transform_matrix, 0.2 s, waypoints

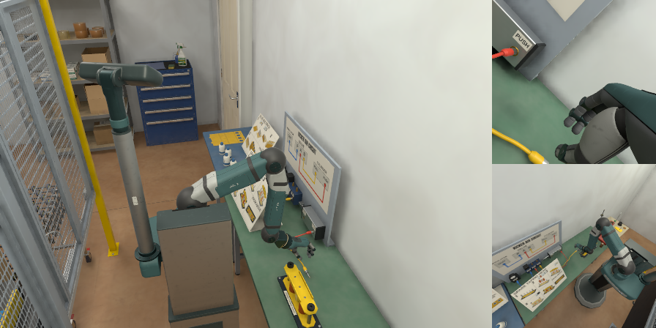R 39 -474 93, -8 -29 -95, 1 -96 29, 25, tips 15 27 124, 24 67 126, 6 67 125. Base. Camera -968 7 1234, 84 -18 -52, -21 -98 0
matrix: 0.997 0.008 -0.075 0.039 -0.014 -0.958 -0.287 -0.474 -0.074 0.288 -0.955 0.093; gripper: 0.025; thumb: 0.015 0.027 0.124; index: 0.024 0.067 0.126; middle: 0.006 0.067 0.125
base: 0.000 0.000 0.000

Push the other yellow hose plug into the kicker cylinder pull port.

matrix: 0.998 -0.012 -0.066 0.034 -0.021 -0.990 -0.141 -0.478 -0.063 0.142 -0.988 0.064; gripper: 0.026; thumb: 0.015 0.027 0.125; index: 0.023 0.067 0.125
